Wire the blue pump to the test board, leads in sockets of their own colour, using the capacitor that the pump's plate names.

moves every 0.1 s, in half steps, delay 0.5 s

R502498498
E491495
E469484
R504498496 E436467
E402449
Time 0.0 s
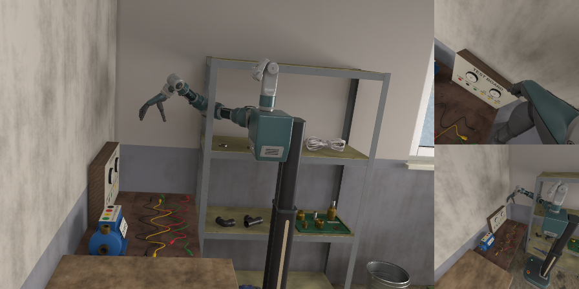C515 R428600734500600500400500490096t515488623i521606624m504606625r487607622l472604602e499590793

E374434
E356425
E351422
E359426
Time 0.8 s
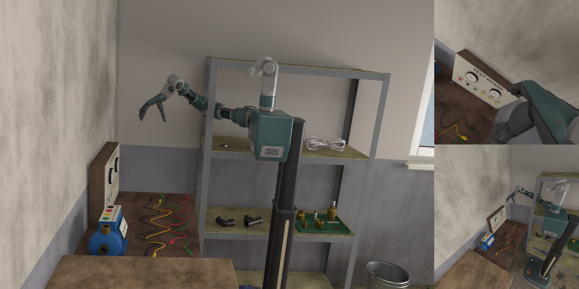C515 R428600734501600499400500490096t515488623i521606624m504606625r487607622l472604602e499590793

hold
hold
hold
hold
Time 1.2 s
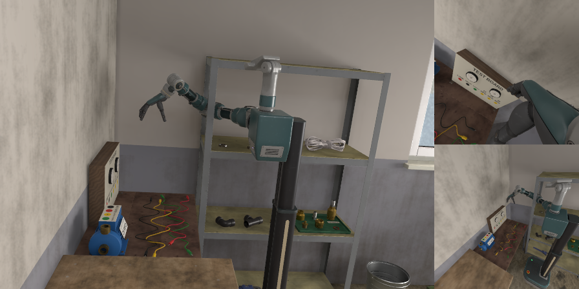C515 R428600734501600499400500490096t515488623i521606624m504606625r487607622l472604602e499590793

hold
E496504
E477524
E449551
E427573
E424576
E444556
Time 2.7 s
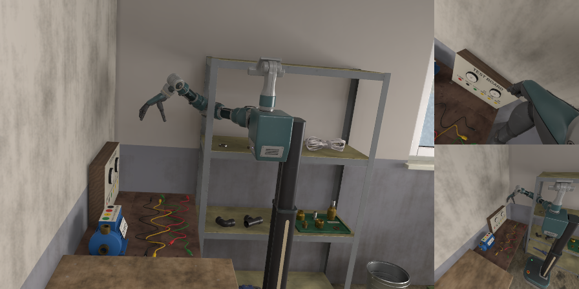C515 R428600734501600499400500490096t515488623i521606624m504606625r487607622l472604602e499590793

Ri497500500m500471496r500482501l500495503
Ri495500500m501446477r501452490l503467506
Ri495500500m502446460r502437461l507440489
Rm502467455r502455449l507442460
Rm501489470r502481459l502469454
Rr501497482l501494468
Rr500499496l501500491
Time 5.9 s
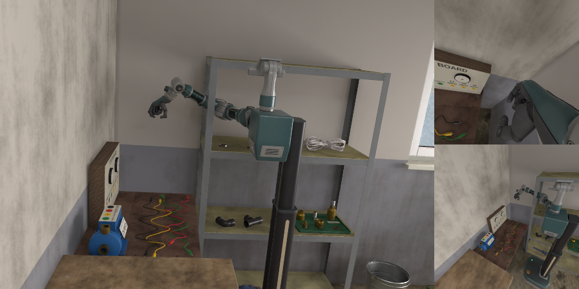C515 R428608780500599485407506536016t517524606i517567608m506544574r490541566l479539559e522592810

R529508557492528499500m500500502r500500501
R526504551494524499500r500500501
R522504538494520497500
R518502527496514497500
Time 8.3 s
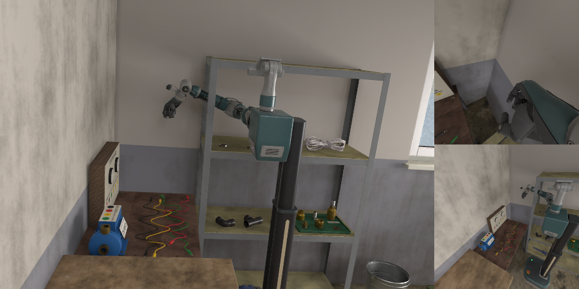C515 R439612809494596472435517574012t517528606i518566608m506543575r490540566l478539560e536590816

E682506
E688506
E691507
E690507
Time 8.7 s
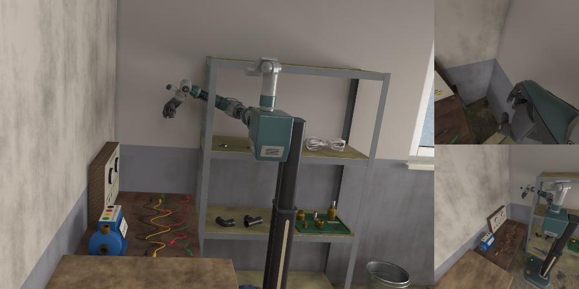C515 R439612809494596472435517574012t517528606i518566608m506543575r490540566l478539560e536590816

E685507
E677506
E665505
E650505
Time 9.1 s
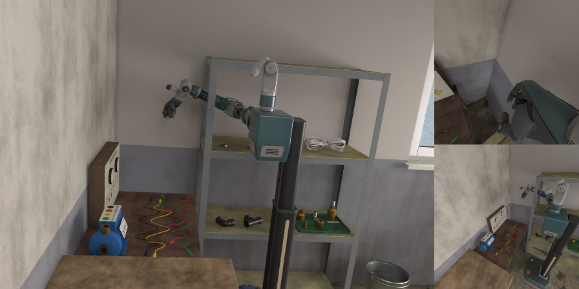C515 R439612809494596472435517574012t517528606i518566608m506543575r490540566l478539560e536590816

E632505
E611504
E588503
E564502
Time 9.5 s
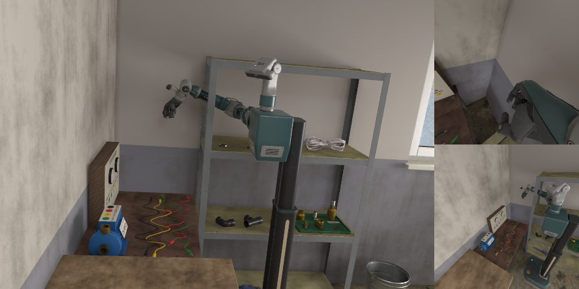C515 R439612809494596472435517574012t517528606i518566608m506543575r490540566l478539560e536590816

E538501
hold
hold
hold
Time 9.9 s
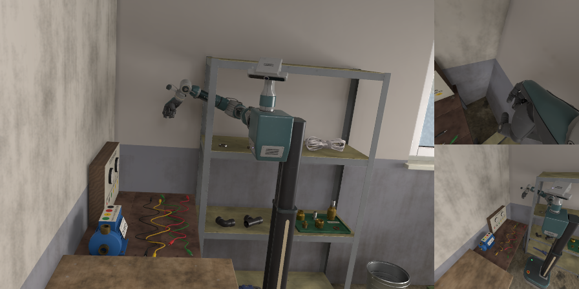C515 R439612809494596472435517574012t517528606i518566608m506543575r490540566l478539560e536590816

hold
hold
hold
hold
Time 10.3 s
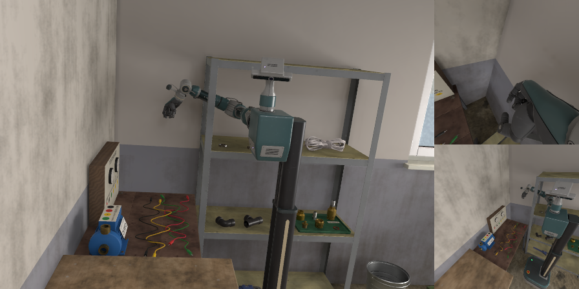C515 R439612809494596472435517574012t517528606i518566608m506543575r490540566l478539560e536590816

E489501
E468503
E439505
E409507
E381508
E358510
E340511
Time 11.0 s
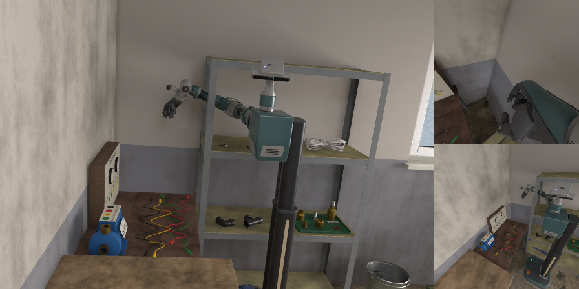C515 R439612809494596472435517574012t517528606i518566608m506543575r490540566l478539560e536590816

E330512
E327513
E331513
E343512
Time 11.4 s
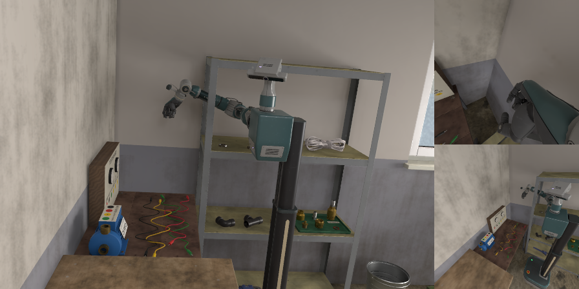C515 R439612809494596472435517574012t517528606i518566608m506543575r490540566l478539560e536590816

E362510
E387508
E417506
E449504
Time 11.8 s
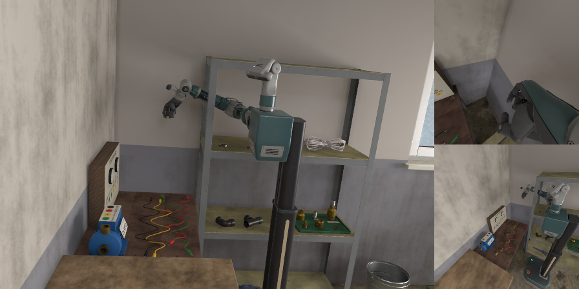C515 R439613809494596472435517574012t517528606i518566608m506543575r490540566l478539560e536590816

hold
hold
hold
hold
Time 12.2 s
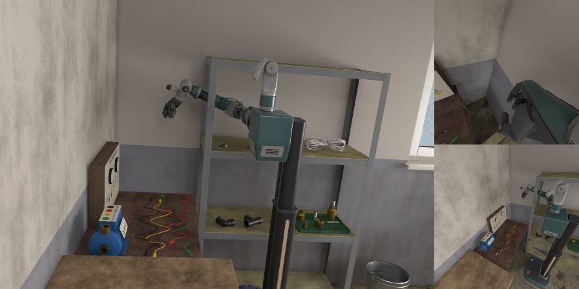C515 R439612809494596472435517574012t517528606i518566608m506543575r490540566l478539560e536590816

hold
hold
hold
B495500500
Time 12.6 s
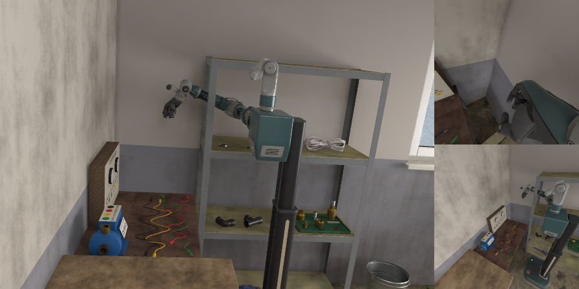C515 R439612809494596472435517574012t517528606i518566608m506543575r490540566l478539560e536590816

B485500500
B472500501
B461500501
B451501500
B443501500
B438501501
B436500502
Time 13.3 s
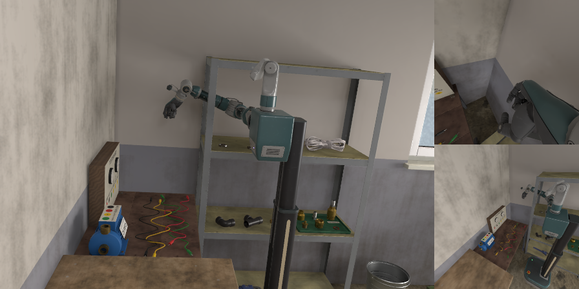C515 R443613809494596472435518574012t517528606i518566608m506543575r490540566l478539560e542590817

B436501501
B437501501
B441501501
B448500501
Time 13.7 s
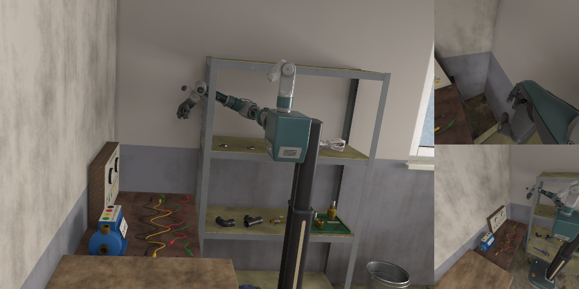C515 R466612810494596472434517573012t517528606i518566608m506543575r490540566l478539560e564590818

B457500501
B467500501
B478500501
B489501500
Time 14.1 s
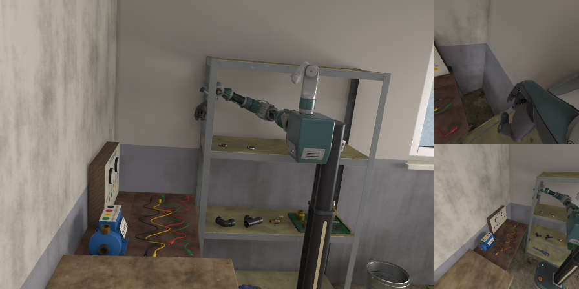C515 R492612812494596472434517573012t517528606i518566608m506543575r490540566l478539560e589590820

B492505500
B485514500
B473523500
B466528499
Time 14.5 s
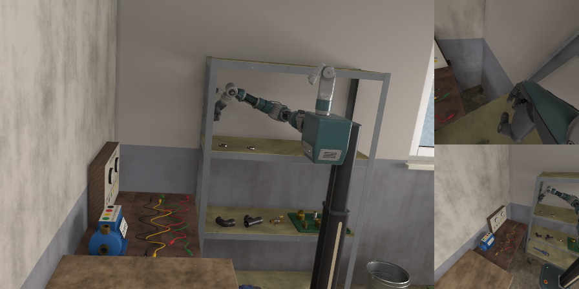C515 R507612813493596472434517573012t517528606i518566608m506543575r490540566l478539560e604590821

B469525499
B481515499
B494508500
B502511501
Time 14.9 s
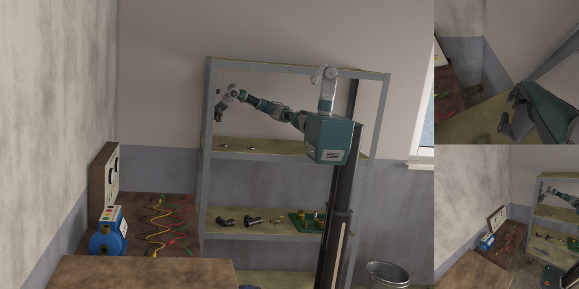C515 R511614809495596471434518573012t517528606i518566608m506543575r490540566l478539560e610590817

B503525501
B502541501
B500554501
B499562501
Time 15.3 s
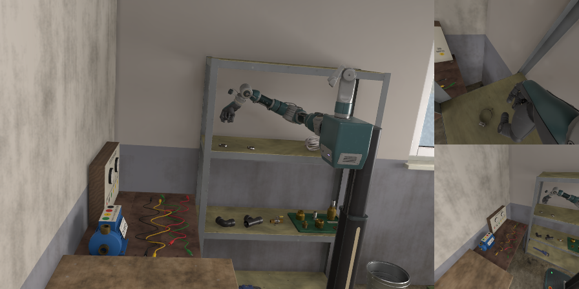C515 R525611802493596472434516573012t517528606i518566608m506543575r490540566l478539560e620590811

B499566501
B499566501
B500563501
B500557501
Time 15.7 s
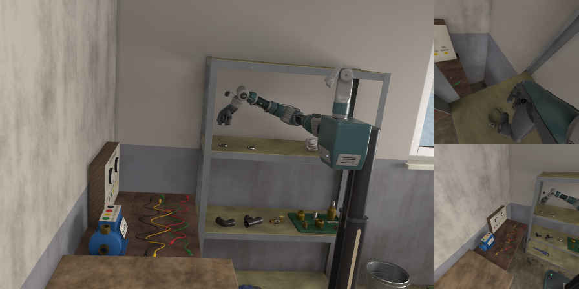C515 R522613788494596472434517573012t517528606i518566608m506543575r490540566l478539560e620590796

B500549501
B500538501
B500525501
hold
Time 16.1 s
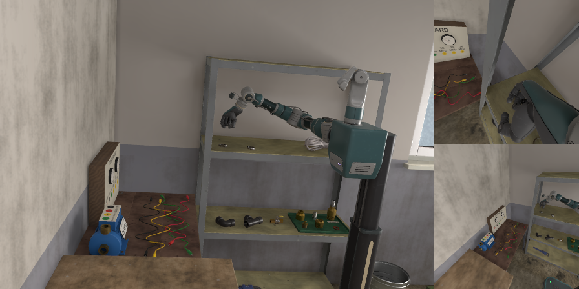C515 R525612763494596472434517573012t517528606i518566608m506543575r490540566l478539560e623590776

hold
hold
hold
hold
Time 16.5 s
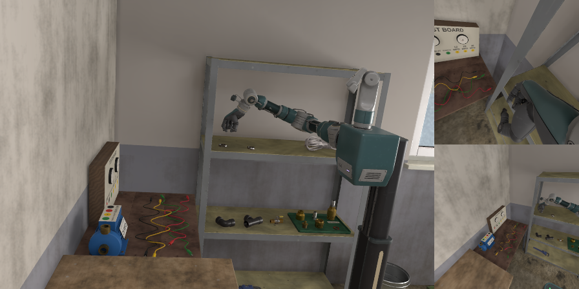C515 R527612742494596472434517573012t517528606i518566608m506543575r490540566l478539560e625590752

hold
hold
hold
hold
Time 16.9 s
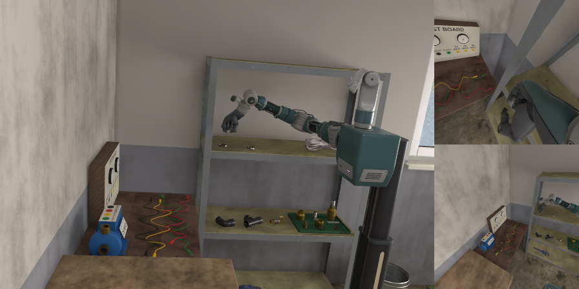C515 R527613745494596471434518573012t517528606i518566608m506543575r490540566l478539560e625590752

hold
hold
R505500474
R505504448
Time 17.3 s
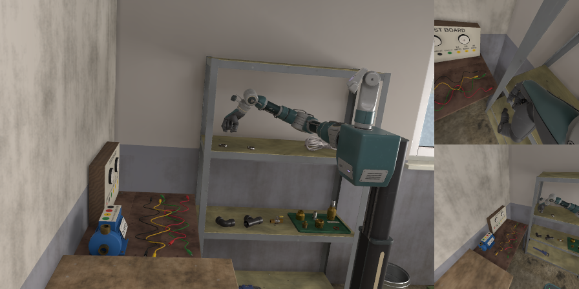C515 R527612743494596472433517573012t517528606i518566608m506543575r490540566l478539560e625590752

R507508420504496499500
R508512402510490499500
R505518386518480497500
R505524377525472494500
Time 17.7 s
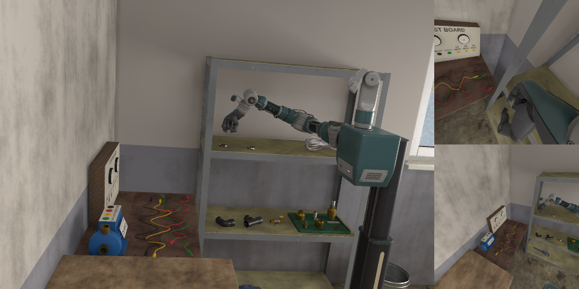C515 R527613742494596472434517573012t517528606i518566608m506543575r490540566l478539560e625590752

R502528376529468493500
R501530379532466495500
R501530391527470494500
R501528406522476496500
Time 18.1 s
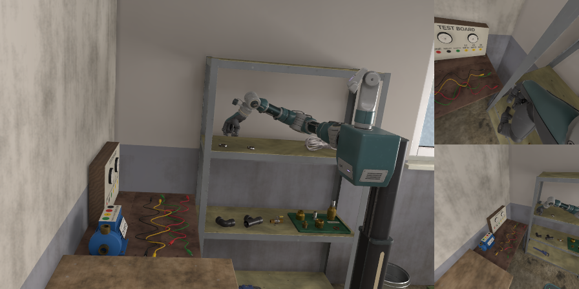C515 R528615723497597478429513569012t517528606i518566608m506543575r490540566l478539560e620592750

R499524427514484498500
R501518448510488499500
R502510472
R503502489
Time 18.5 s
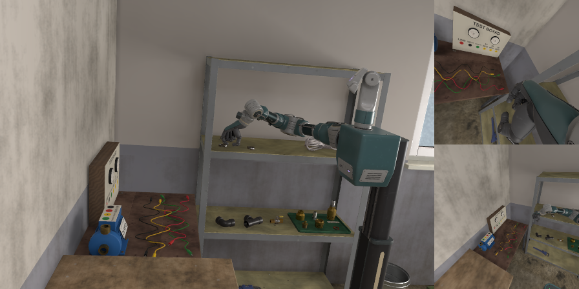C515 R529622700504600499415503552012t517528606i518566608m506543575r490540566l478539560e606596743

hold
hold
hold
R503502495498500499500
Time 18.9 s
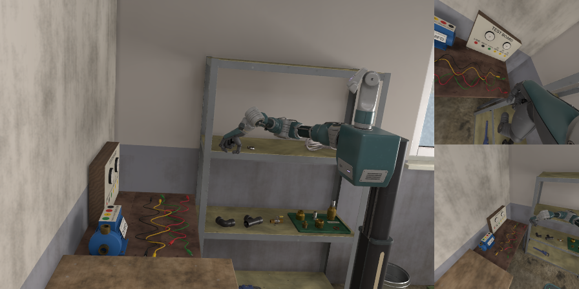C515 R528626689504600508411501545012t517528606i518566608m506543575r490540566l478539560e598599738

R503508491491502498500
R507516488486506496500
R508522485480508496500
R510530478473510494500
R511534474469514493500
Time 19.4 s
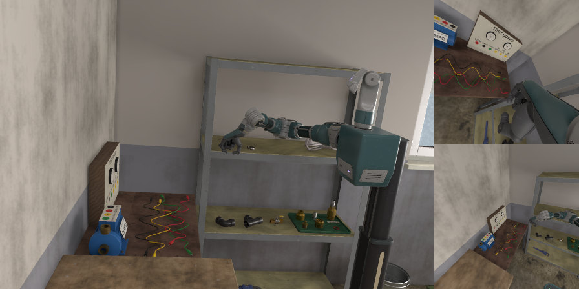C515 R528626689505600507411501545012t517528606i518566608m506543575r490540566l478539560e598599738

R514536471464518490500
R515536468457520488500
R519536465452526485500
R520534463447532483500e523528508
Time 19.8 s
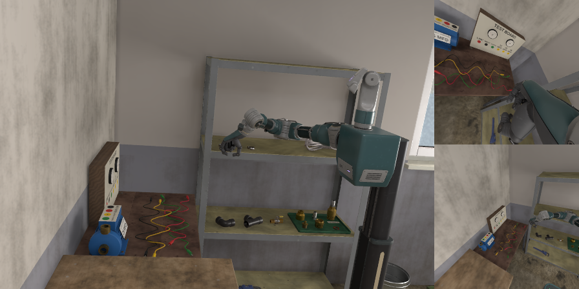C515 R529630686507600495413509548012t517528606i518566608m506543575r490540566l478539560e600601738

R520532461444536479500e528530510
R520526461440542474500e530530510
R518518463437548471500e533528511
R514510464434552468500e537528512
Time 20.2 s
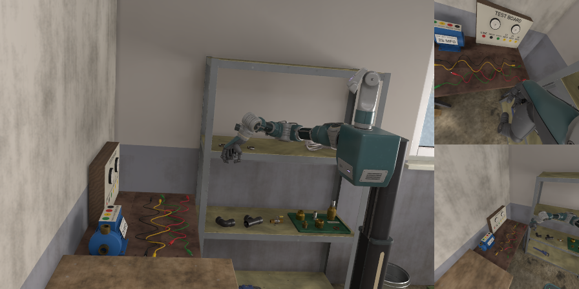C515 R532637679513593467421530554012t517528606i518566608m506543575r490540566l478539560e603605740

R507498460429554465500e536528510
R495476443420550470500e533532505
R485448423413542480500
R478420413413532495500
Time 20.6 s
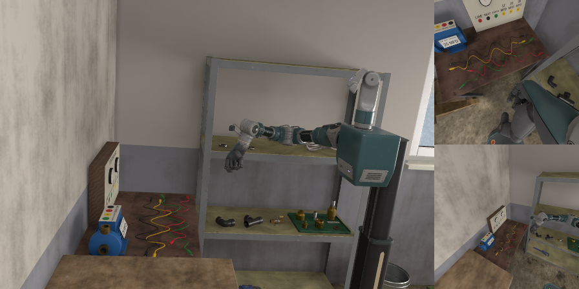C515 R535642671513574434441559554012t517528606i518566608m506543575r490540566l478539560e607609741

R475400418414526505500
R473388437416526511500e508554477
R472386462416530511500e511554476
R470388492416534506500e513554475
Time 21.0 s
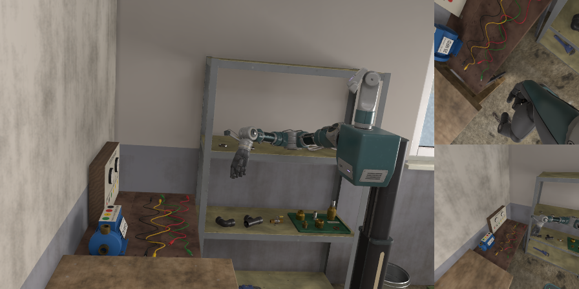C515 R535639659491522403479595524012t517528606i518566608m506543575r490540566l478539560e615618743

R471400521418538499500e519558471
R469416549419542495500e522560468
R469438572420546491500e525560465
R471462590422548484500
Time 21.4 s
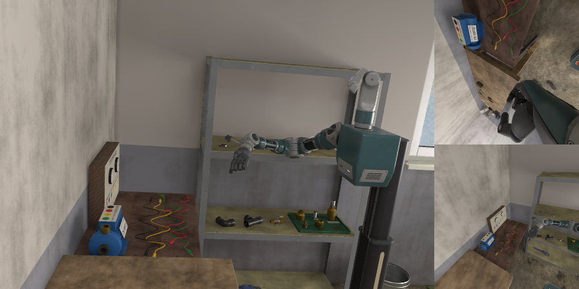C515 R528616645471463412477592469012t517528606i518566608m506543575r490540566l478539560e616628738

R475490606427550478500
R482516614429550473500
R492542619433550470500e538552461
R504564616436548467500e540550459
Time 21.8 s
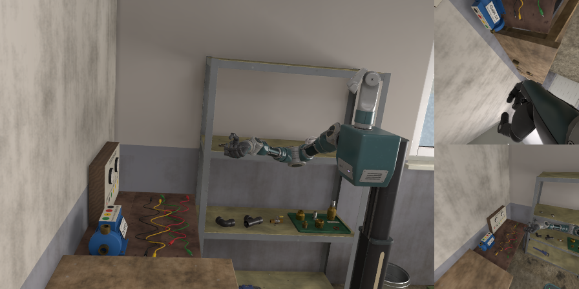C515 R520595654450424458464562431012t517528606i518566608m506543575r490540566l478539560e620639733

R514584609441548463500e540546461
R526596599444546460500e539538463
R537606589448544459500e540534465
R548608577448542459500e538532466
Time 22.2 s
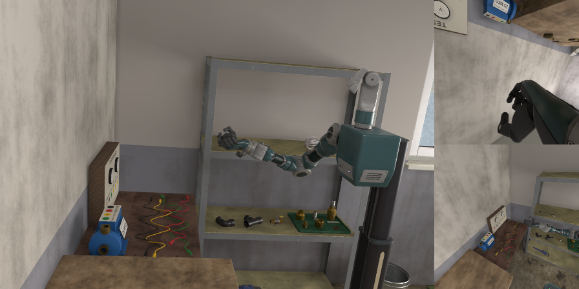C515 R514596679432429519445532422012t517528606i518566608m506543575r490540566l478539560e627648727

R556606567447540462500
R560600555444538467500
R560592547441536472500
R559580537439538479500e514524462
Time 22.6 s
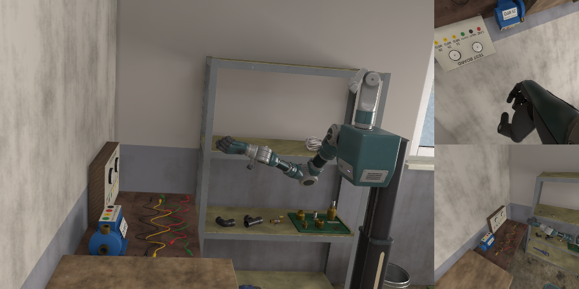C515 R517616704432466565428519433012t517528606i518566608m506543575r490540566l478539560e636656720

R556570525437538484500e506522463
R551560516436538490500e501520460
R544550508441536493500e499518461
R540542502448532495500e496514466
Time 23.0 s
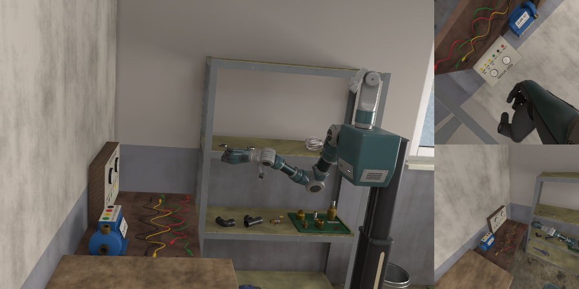C515 R529640718449512585416516448012t517528606i518566608m506543575r490540566l478539560e643662712

R535536498455528495500e496512472
R528528496463522496500e497508476
R521520494474518497500e497506482
R515512493483512499500
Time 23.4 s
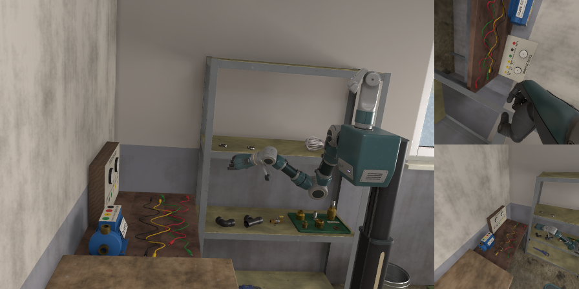C515 R541656724475555580406506467012t517528606i518566608m506543575r490540566l478539560e644666704

R509506495491506498500
R503500497
hold
R501498498500500500500
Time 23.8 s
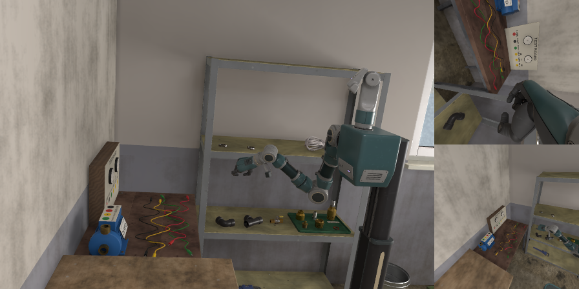C515 R547663723490576565402502482012t517528606i518566608m506543575r490540566l478539560e643668700

hold
B501500500
B505499500
B512498500
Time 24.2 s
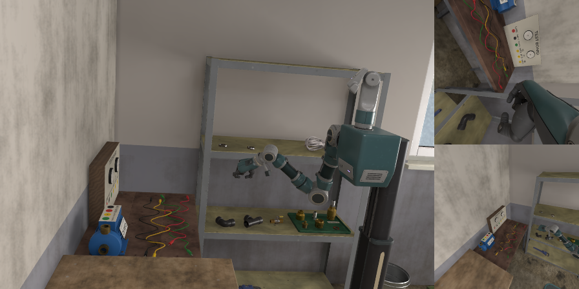C515 R549665722494581559401502487012t517528606i518566608m506543575r490540566l478539560e643669698

B520497500
B527496500
B534494500
B540493500
B546492500
